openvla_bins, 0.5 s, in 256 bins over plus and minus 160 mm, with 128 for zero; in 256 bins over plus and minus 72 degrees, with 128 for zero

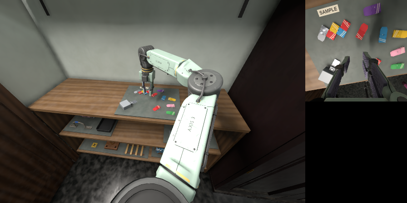R -33 -67 729, 0 75 66, 94 23 -26, 36. Camera 526, 0 -75 -67

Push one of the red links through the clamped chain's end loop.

145 122 159 127 159 155 76
